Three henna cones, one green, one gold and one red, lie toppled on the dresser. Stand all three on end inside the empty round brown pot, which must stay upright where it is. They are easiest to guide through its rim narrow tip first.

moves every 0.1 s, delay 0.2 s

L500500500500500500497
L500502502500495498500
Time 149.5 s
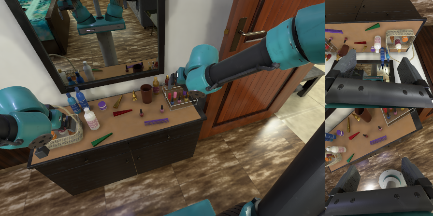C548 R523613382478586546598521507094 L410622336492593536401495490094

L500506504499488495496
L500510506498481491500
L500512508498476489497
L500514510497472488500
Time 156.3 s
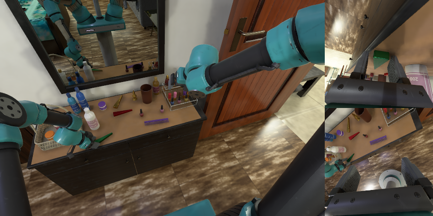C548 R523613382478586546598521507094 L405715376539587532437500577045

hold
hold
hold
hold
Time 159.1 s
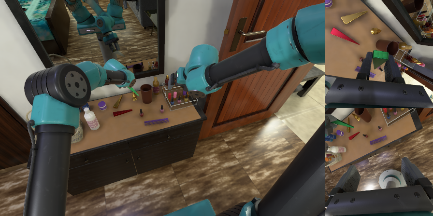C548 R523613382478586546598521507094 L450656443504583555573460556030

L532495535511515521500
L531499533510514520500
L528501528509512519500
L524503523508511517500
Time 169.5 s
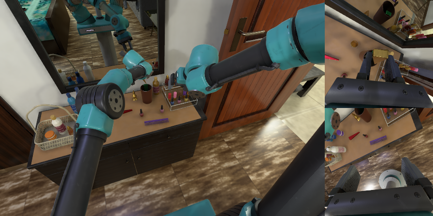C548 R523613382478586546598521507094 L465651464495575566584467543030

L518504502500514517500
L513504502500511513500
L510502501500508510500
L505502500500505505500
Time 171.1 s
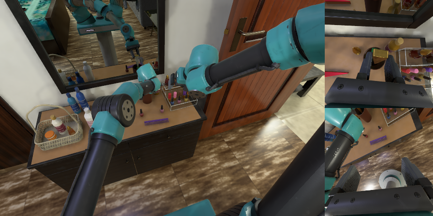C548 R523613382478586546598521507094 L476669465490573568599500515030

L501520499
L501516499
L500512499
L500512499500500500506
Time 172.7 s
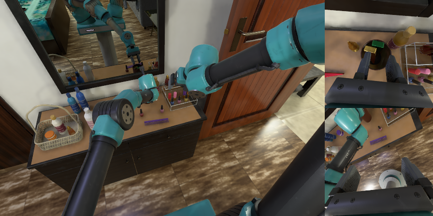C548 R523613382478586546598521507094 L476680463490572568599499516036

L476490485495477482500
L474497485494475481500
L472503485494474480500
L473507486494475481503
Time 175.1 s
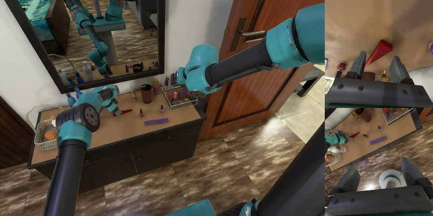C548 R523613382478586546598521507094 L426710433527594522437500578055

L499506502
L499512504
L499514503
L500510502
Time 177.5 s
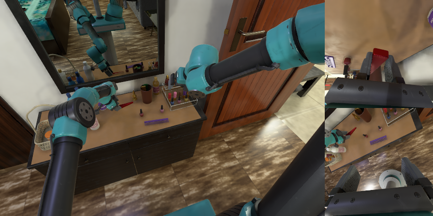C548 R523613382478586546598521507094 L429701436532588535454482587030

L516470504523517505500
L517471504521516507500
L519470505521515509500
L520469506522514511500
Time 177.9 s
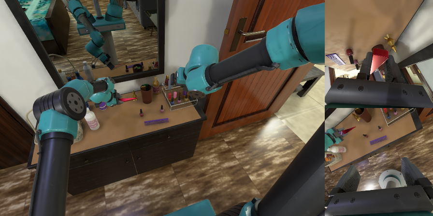C548 R523613382478586546598521507094 L436688438539575553480451585030

L520470506521513513500
L521471507520512517500
L522470509519511520500
L522472510518509522500
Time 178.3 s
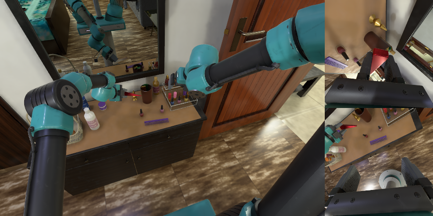C548 R523613382478586546598521507094 L444675441538563567507425566030

L522472512517508524500
L523475512515506525500
L523476512514504525500
L521479514513503526500
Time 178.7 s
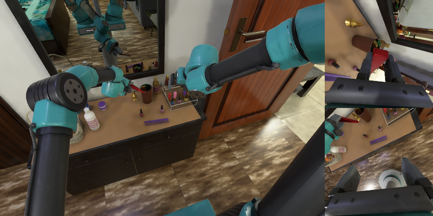C548 R523613382478586546598521507094 L454663446527555579542420542030

L522480516512503528500
L522485516510502527500
L521488517508501526500
L520492518505502525500
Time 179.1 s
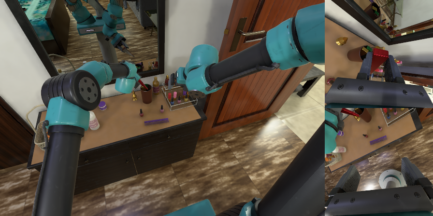C548 R523613382478586546598521507094 L464654452510547588573437526030

L521496519504503525500
L520500519502503523500
L519502517501503520500
L513503514500503517500
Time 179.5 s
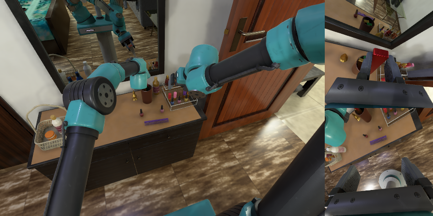C548 R523613382478586546598521507094 L473652459496542591592466519030

L510503511500502513500
L507502508500502508500
L504501503500501504500
hold
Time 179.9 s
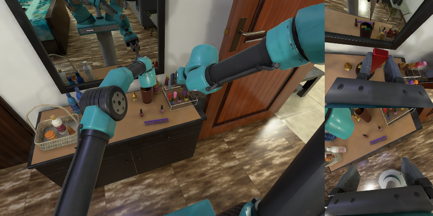C548 R523613382478586546598521507094 L478653465490541591598488516030

hold
hold
L500511500
L500524500500500501500
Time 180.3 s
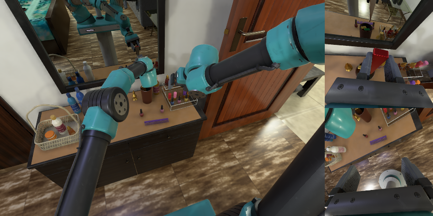C548 R523613382478586546598521507094 L479653465489541591598490516030

L500531500
L500530500
L500532499
L500530498
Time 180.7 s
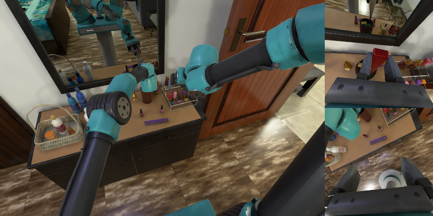C548 R523613382478586546598521507094 L478663465489541591598491516030

L499525498
L499520498
L500511499
hold
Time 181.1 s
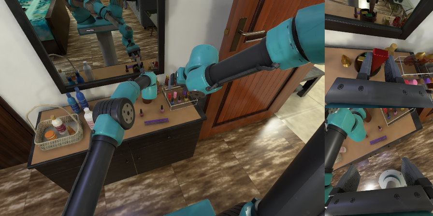C548 R523613382478586546598521507094 L478675465489541591598491516030

L500500500
hold
L500501500
L501507499
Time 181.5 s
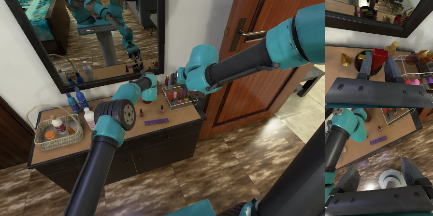C548 R523613382478586546598521507094 L478677465489541591598491516030

L502514499
L501516499
L500513500500500500506
L500508500
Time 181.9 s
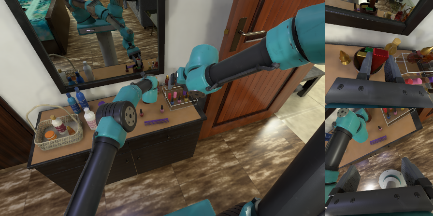C548 R523613382478586546598521507094 L479681464489541591598491516030

hold
hold
hold
hold
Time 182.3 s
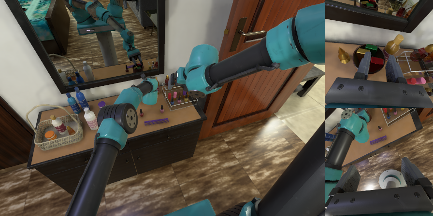C548 R523613382478586546598521507094 L479683464489541591598491516036

hold
L500485497
L498469492
L485461484497499501500
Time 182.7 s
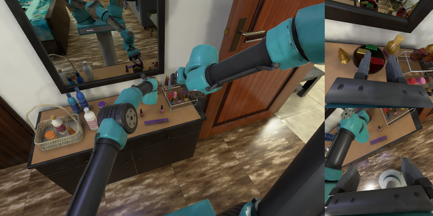C548 R523613382478586546598521507094 L479683464489541591598491516036

L470465477494498501519
L459470474494498500500
L454478472493499500535
L456485475494499500500
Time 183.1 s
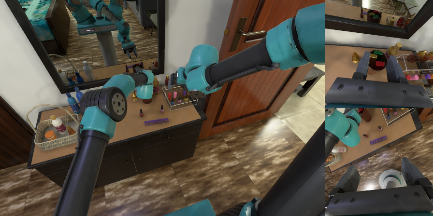C548 R523613382478586546597521507094 L470667456487545588598493518044

L461487478495498500536
L469492482496499500500
L478495487497499500500
L487498492
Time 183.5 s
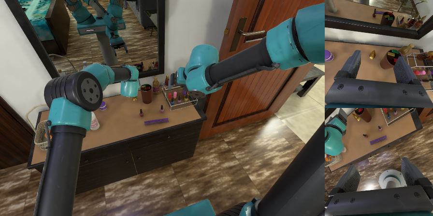C548 R523613382478586546597521507094 L453660446486551585598494520080

hold
L500500500499500500500
hold
hold
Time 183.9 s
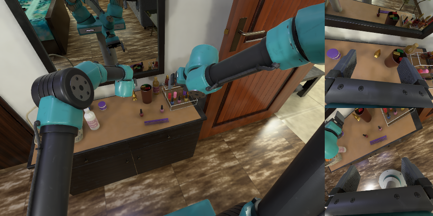C548 R523613382478586546598521507094 L448659443485553583598494521093

hold
hold
hold
hold
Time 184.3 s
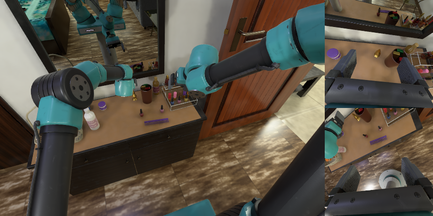C548 R523613382478586546598521507094 L448659443485554583598494521093

hold
hold
hold
hold
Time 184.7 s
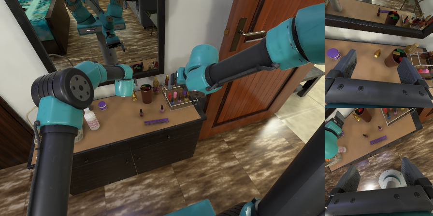C548 R523613382478586546598521507094 L448659443485554583598494521093

hold
hold
hold
hold
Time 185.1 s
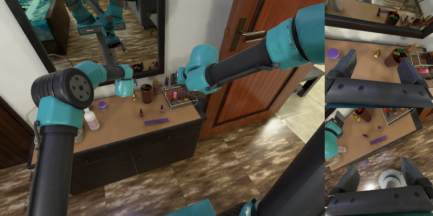C548 R523613382478586546598521507094 L448659443485554583598494521093

hold
hold
hold
hold
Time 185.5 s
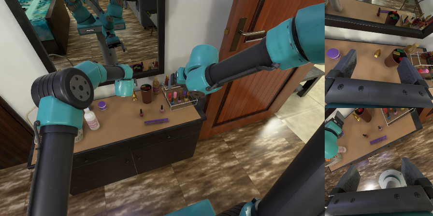C548 R523613382478586546598521507094 L448659443485554583598494521093

done
